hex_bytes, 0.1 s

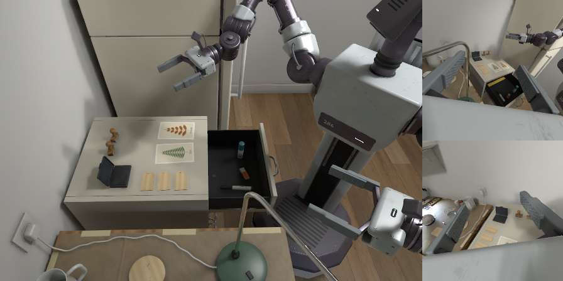R -129 529 726, -84 17 -52, -53 1 85, 104. L 227 477 287, -80 9 60, 60 3 80, 104. Camera 1664, 0 75 66, 100 0 0

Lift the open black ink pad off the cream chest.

7F58078028008008000007F9803808800800801000
